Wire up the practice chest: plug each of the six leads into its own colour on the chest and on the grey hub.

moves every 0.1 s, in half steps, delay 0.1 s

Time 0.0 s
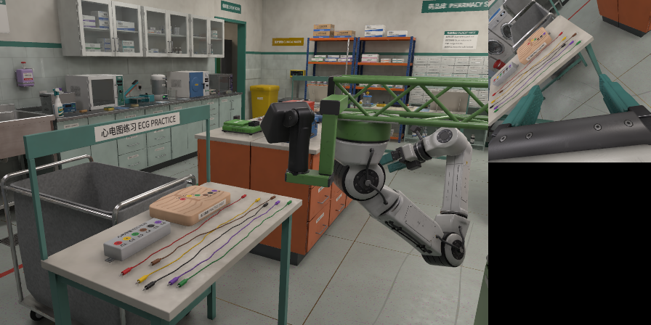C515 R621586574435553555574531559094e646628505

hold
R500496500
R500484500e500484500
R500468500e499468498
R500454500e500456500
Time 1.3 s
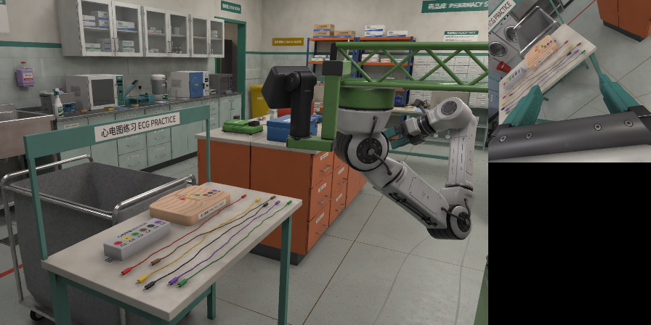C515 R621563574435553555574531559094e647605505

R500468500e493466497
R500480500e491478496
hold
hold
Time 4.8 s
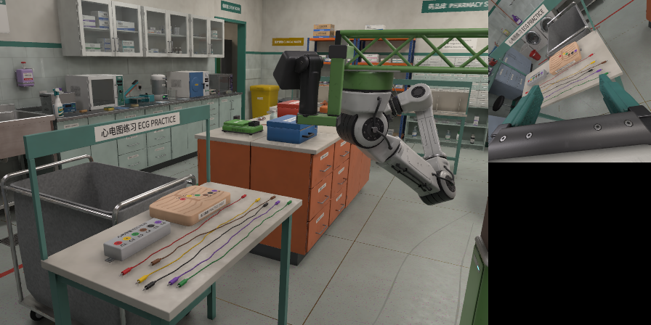C515 R601552610413542527545541579094e655594546

R384478511485464521500e488476560
R380480508479464523500e486474561
R377482506474466523500e482474565
R371486505469468522500e477472569
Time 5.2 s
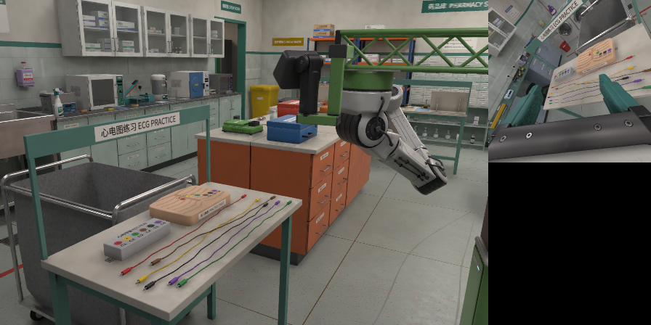C515 R574547613404528494512558581094e652587562

R368492504465470519500e471470570
R367498505460474515500e465468569
R362508506454480510500e459468570
R359520508451484505500e454466571
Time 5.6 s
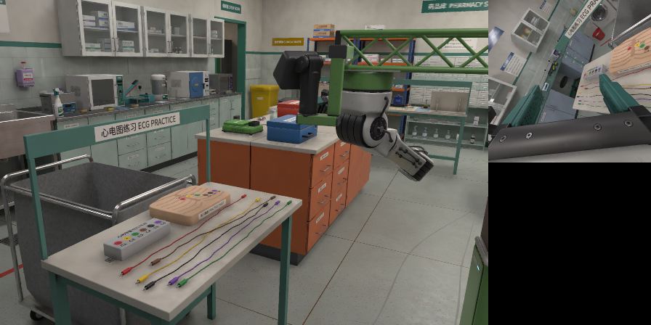C515 R546546614406511469488577562094e645580577

R354534508449488501500e449464569
R352540512450496498500e444462565
R358536518454508498500e444464558
R371528528460518499500e452462548
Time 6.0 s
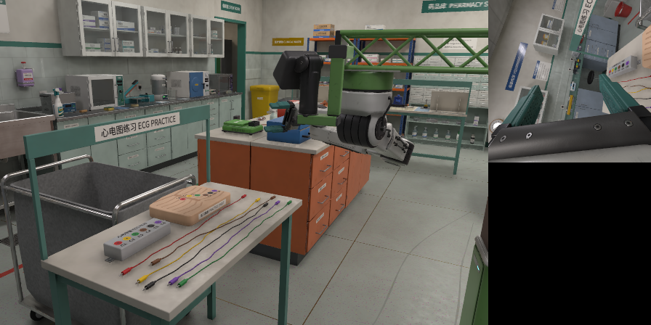C515 R519552616408499460484593533094e636574588

R388526536467526497500e459464540
R403538541473532491500e465464534
R414558539477534482500e466470528
R423586536480534472500e465470527
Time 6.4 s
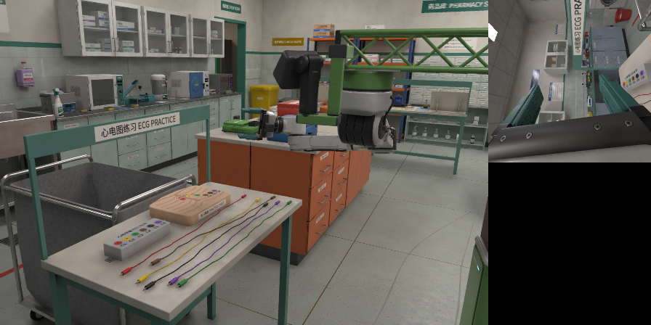C515 R495559623403493476490599511094e626566598

R433610525481532462500e463462528
R445636510484528451500e459460528
R457650491487522442500
R465652474490514435500
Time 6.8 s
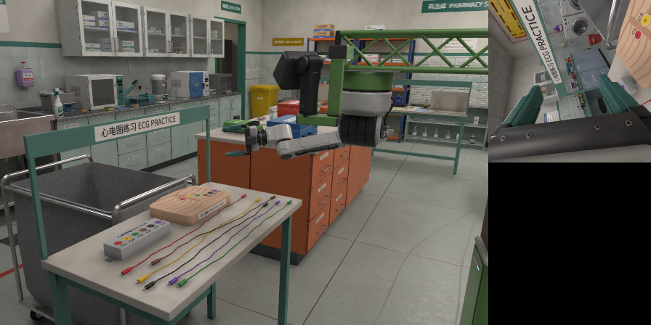C515 R479586628403522499523597495094e615557605

R466638465497510434500e412448533
R466616457504508434500e394448531
R471596457509506438500
R480576463515506444500
